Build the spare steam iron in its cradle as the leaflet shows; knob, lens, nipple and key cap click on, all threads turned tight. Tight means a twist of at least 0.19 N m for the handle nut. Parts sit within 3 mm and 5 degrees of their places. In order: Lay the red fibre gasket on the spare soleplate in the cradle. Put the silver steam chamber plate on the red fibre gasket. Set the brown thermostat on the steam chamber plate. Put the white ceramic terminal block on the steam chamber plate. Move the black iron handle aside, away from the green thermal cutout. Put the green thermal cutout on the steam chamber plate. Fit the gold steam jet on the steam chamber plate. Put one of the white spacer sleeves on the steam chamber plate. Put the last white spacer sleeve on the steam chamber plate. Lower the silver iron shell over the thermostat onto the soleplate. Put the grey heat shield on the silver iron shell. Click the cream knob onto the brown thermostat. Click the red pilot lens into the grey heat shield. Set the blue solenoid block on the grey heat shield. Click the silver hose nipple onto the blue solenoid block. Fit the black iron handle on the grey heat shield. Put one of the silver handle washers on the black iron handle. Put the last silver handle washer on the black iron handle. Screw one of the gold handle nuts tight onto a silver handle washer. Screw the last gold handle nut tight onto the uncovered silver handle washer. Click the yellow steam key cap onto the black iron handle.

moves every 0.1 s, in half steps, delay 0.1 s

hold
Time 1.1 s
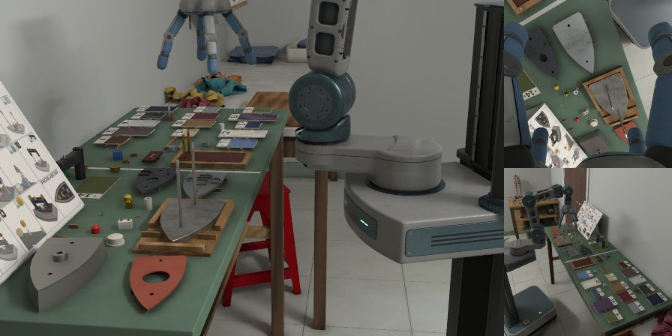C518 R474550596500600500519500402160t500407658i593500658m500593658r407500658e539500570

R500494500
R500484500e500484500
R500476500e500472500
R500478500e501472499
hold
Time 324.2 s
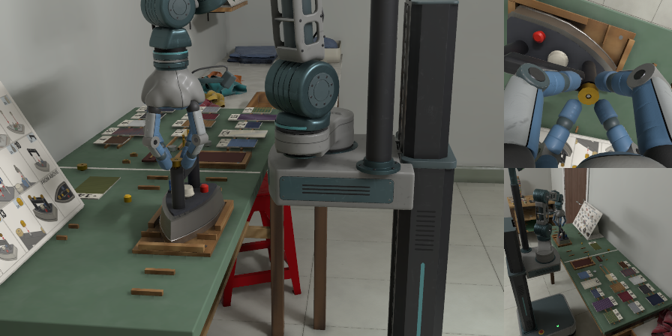C518 R464583531500600500449500414030t500475658i524500657m500524657r476500658e518496574

R500500500501388499500
R503500500501388499500
R499500501500388500500
R499500501500388500500
R500500500500390500500e489500512
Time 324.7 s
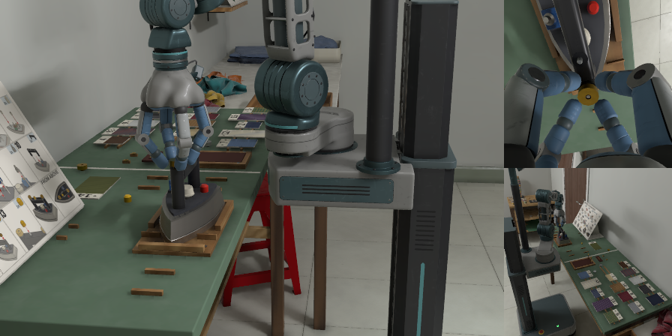C518 R463583531500600500548500412030t500475658i524500657m500524657r476500658e514496578

R500500500500398500500
R500498500500414500500
R501498501500450500500
R500500500500482500500
hold
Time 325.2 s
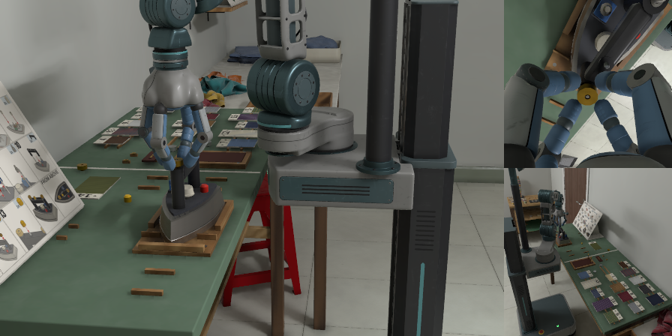C518 R464583532500600500594500465030t500475658i524500657m500524657r476500658e511496581

R500500500
Rt500505500i495500500m500495500r505500500
Ri490500500m500490500
Rt500505500i495500500m500495500r505500500
Rt500506500i495500500r501500500
Rt500505498i494500497m500494497r507500497
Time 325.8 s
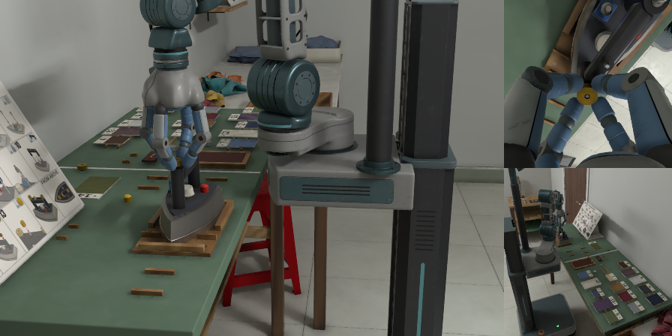C518 R464583531500600500594500466021t500480658i519500658m500519658r479500658e511496581

Rt500510494i484500491m500483491r517500491
Rt500516490i475500485m500474485r526500485
Rt500517490i474500484m500473484r527500484
R500498500500504500500i475500485
R500498500500528500500
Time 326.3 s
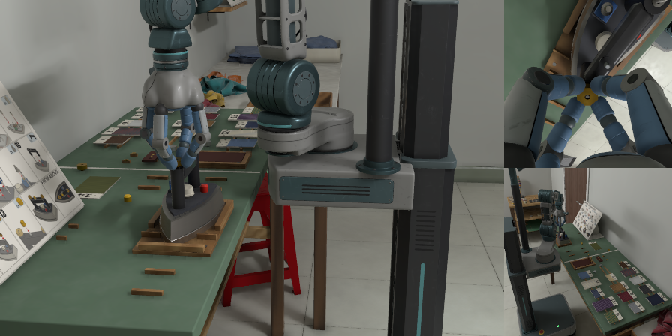C518 R464583531500600500594500465017t500482657i517500657m500518657r481500657e511496581

R500498500500558500500
R500498500499586501500
R500498500499604501500e518500484
R500498500500612500500
R500498500500612500500
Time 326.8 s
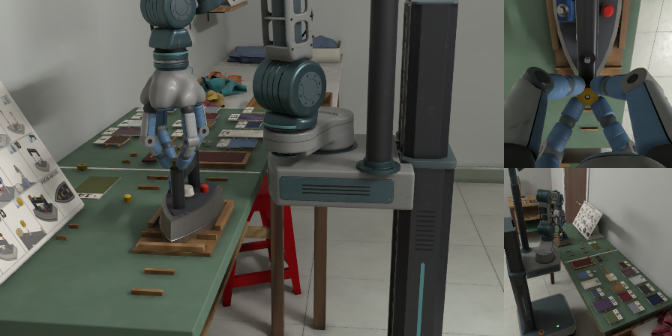C518 R464583531500600500541500409017t500482657i517500657m500518657r481500657e514496578

R499498501500610500500
R499498501500610500500
R499498501500606500500
R500498503500600500500e514500482
R500498503500592500500
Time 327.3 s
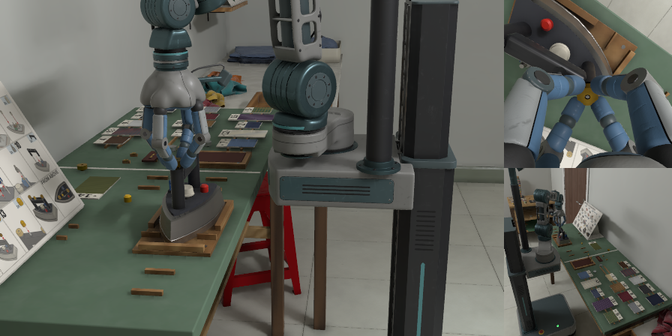C518 R464583531500600500454500411017t500482657i517500657m500518657r481500657e517496575

R501498501500588500500
R500498503500582500500
R500498503500578500500
R500498503500574500500
R500498503501568499500
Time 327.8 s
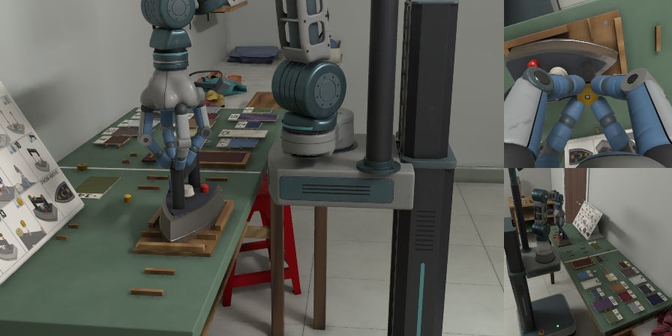C518 R463583531500600500405500468017t500482657i517500657m500518657r481500657e519496572

R500498503501564499500
R501498501500562500500t500515492i475501484m500474484r525501485
R501498501500558500500
R501498501500554500500
R503498503500552500500
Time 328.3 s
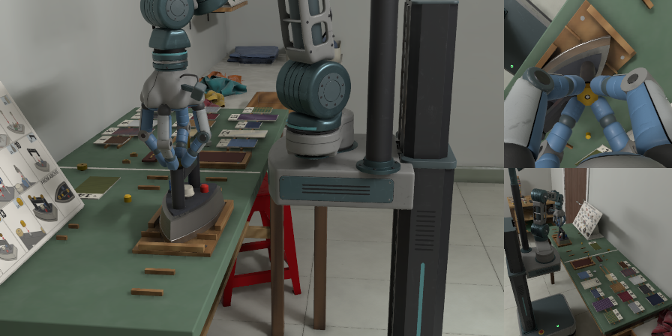C518 R463583531500600500403500524017t500482657i517500657m500518657r481500657e520496571

R503498503500548500500
R501498501500546500500
R501498501500544500500
R501498501500540500500
R501498501500538500500
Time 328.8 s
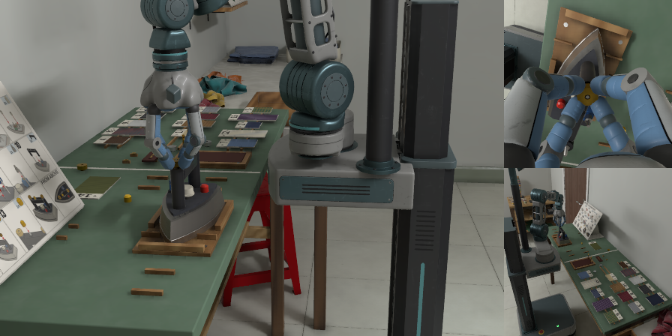C518 R463584531500600500422500562017t500482657i517500657m500518657r481500657e520496570

R501498501500536500500
R501498501500534500500i475501484r525501485
R501498501500534500500i475501484r525501485
R501498501500532500500i475501484r525501485
R501498501500524500500i475501484r525501485
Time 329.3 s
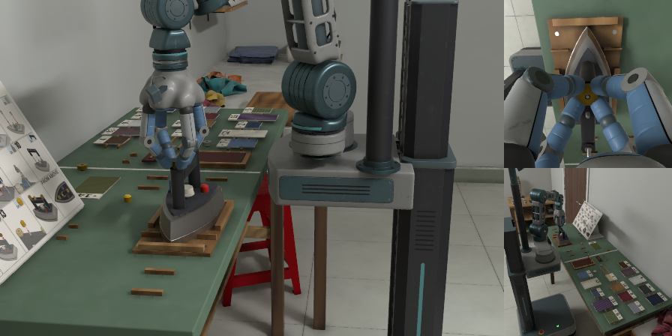C518 R463584531500600500445500583017t500482657i517500657m500518657r481500657e521496569

R501498501500516500500i475501484r525501485
R501498501500512500500i475501484r525501485
R501498501500510500500i475501484r525501485
R501498501500510500500i475502484r525502485
R501498501500510500500i474502484r525502485
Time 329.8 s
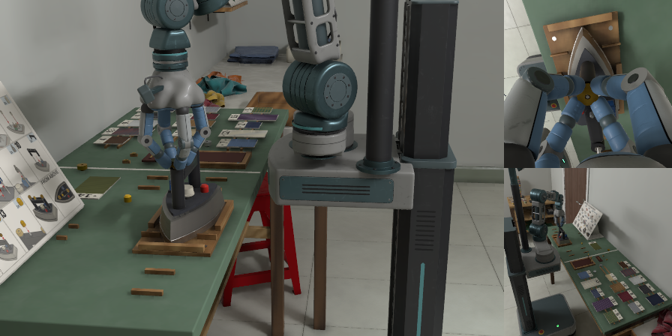C518 R463584531500600500455499590017t500482657i517500657m500518657r481500657e521496569

R501498501499508499500i474502484r525502485
Ri474502484r525502485
Ri475502484r525502485
Ri475502484r525502485
Ri474502484r525502485
Ri474502484r525502485
Ri474502484r525502485
Ri475502484m500473483r525502485
Ri475502484r525502485
Ri474502484r525502485
Ri474502484r525502485
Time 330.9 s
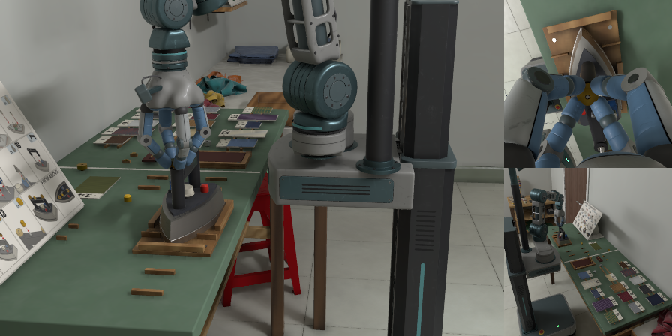C518 R463584531500600500459500591017t500482657i517500657m500518657r481500657e521496569

Ri474502484r525502485
Ri474502484r525502485
Ri474502484r525502485
Ri474502484r525502485
Ri474502484r525502485
Ri474502484r525502485
Ri474502484r525502485
Rt500511495i480502489m500479489r519502490
Rt500504498i493501497m500493497r507501497
Rt500499500i501500500m500501500r499500500
Rt500497500i503500500m500503500r497500500
Rt500496500i504500500m500504500r496500500
Ri502500499
hold
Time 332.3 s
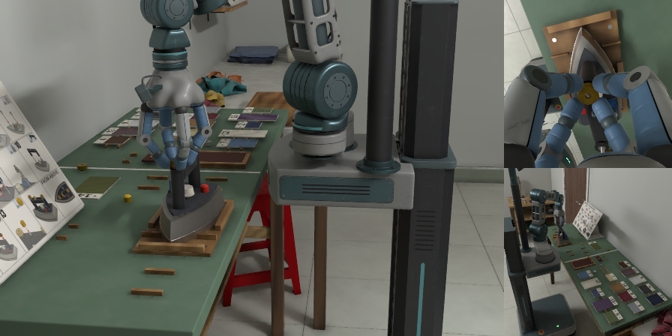C518 R464583531500600500459500591024t500479657i521500657m500521657r479500657e521496569

Rt500499500i502500500m500502500
R500498500t500499500r499500500
R500484500i502500501r499500500
R500470503t500499500m500501500r499500500e511500501
R492466512500502500500r499500500
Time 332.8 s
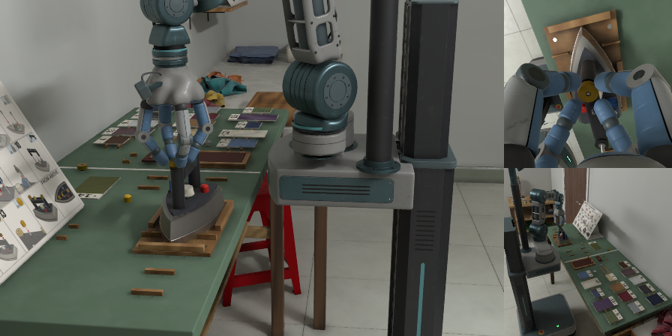C518 R464581531500600500459500591029t500476657i524500657m500524657r476500657e521496569

R483470526i501500500
R465480551500504500500
R449490572500508500500
R442502588500510500500
R434512597501508501500
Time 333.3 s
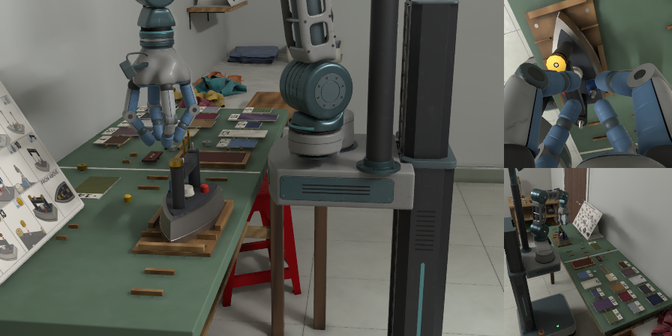C518 R455576544500600499463501593030t500475657i525500658m500524657r475500657e521496572

R432518601501508501500
R434522603501510499500
R434526600501510499500
R434530600501510501500
R437532600501510501500
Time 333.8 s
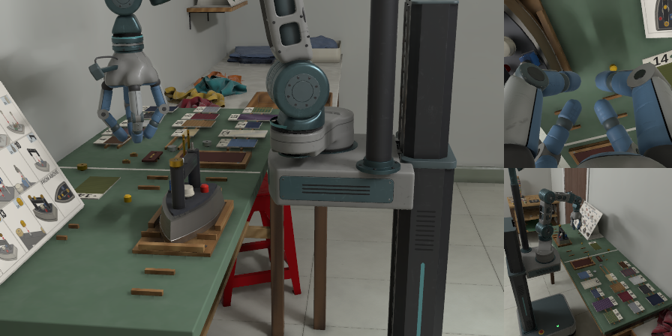C518 R437581570501600500471500596030t500475657i525500657m500524657r475500657e508497577

R437534600501510501500
R435536599500510503500
R437536597499510501500
R437536597500512500500
R437536597501510501500e426528543
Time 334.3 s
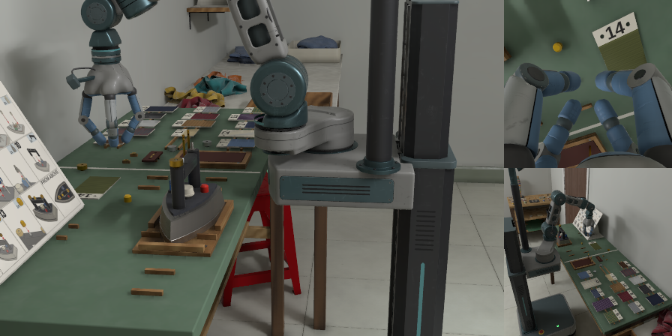C518 R421591597500600500480501598030t500475657i525500657m500524657r475500657e489499587

R435534599501510501500
R435532599501510501500
R434532600500510503500
R437530594500510503500
R446524584501508501500
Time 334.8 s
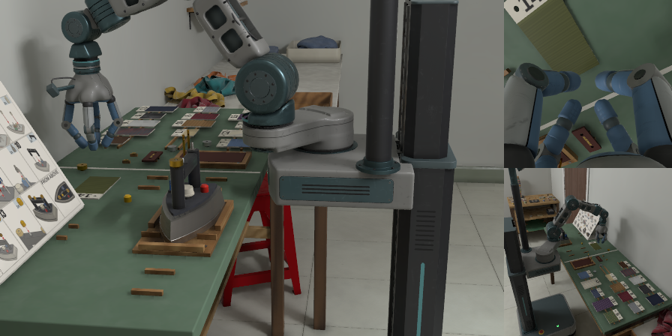C518 R403600623500600500490500599030t500475657i525500657m500524657r475500657e469508601

R452520570501506501500
R466516549500506503500
R478510533
R489504515501502501500
hold
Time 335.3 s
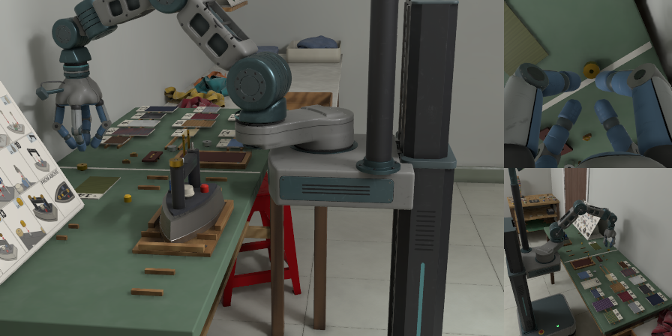C518 R394604638500600500495500600030t500475657i525500658m500524657r475500657e458515613

hold
hold
R496512498t500498500i502500500m500502500r498500500
R490526495500498500500
R489538494m500502500
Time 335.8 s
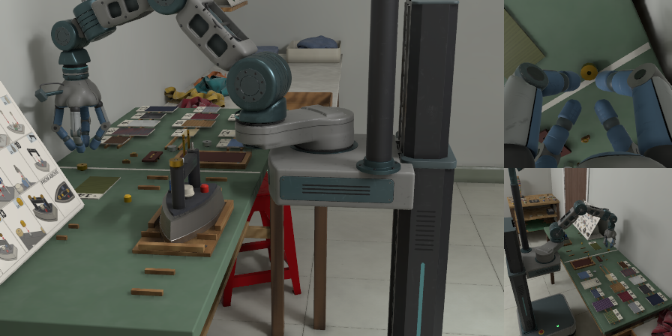C518 R393606638500600500495500600032t500475657i526500658m500525657r475500657e457516613

R493542495
R497538497
R499530499
R501524499
R500518500
